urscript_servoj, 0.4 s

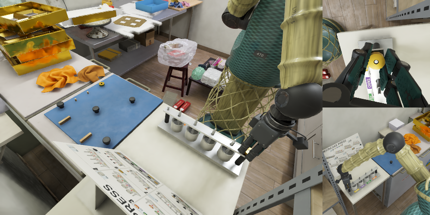R joints 137 -15 30 95 -15 -42 150, 688 162 119, -1 0 -100, 95 -30 -1, 25. Torso joints 698. Camera 1092 81 567, -56 -42 -72, -65 76 7
servoj([2.3959, -0.2603, 0.5232, 1.6645, -0.2534, -0.7331, 2.6228])
rq_move(198)
set_torso([0.698])

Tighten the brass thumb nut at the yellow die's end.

servoj([2.3992, -0.2653, 0.5206, 1.6608, -0.2584, -0.7430, 2.6191])
rq_move(166)
